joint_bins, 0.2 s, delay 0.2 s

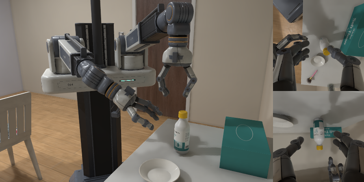R joints -12 80 29 55 -45 -161, 599 93 98, 48 70 -53, -82 57 0, 76, tips 0 -47 145, 12 46 147, -12 46 146. L joints 0 103 138 0 -102 -128, 596 173 185, 0 0 -100, 62 79 0, 46, tips 0 32 145, 12 -31 147, -12 -31 146. Torso joints 660. Camera 1213 -144 377, -92 27 -27, 29 96 -1

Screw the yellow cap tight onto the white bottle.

128 128 128 128 128 128 154 128 128 128 128 128 128 128 128 128 128 128 128 128 128 128 93 128 128 128 128 128 128 128 128 128 128
